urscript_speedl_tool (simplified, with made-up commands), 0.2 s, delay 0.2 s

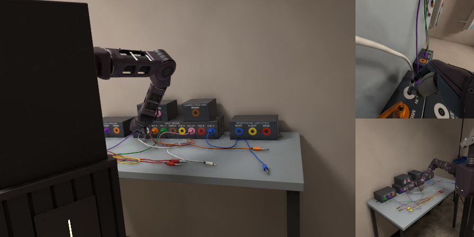R -197 319 1381, 27 53 81, -95 0 32, 2, tips 10 28 105, 13 48 106, 6 37 58, -8 34 51, -18 33 46. Base. Camera 363, -2 19 98, 100 8 0

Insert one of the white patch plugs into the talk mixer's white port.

speedl(in_tool([-0.007, -0.004, 0.019, 0.04, 0.01, 0.03]), a=5)
rq_move(255)
set_thumb([0.000, 0.000, 0.000])
set_index([0.000, 0.000, 0.000])
set_middle([0.000, 0.000, 0.000])
set_ring([0.000, 0.000, 0.000])
set_little([0.000, 0.000, 0.000])
set_base([0.000, 0.000, 0.00])
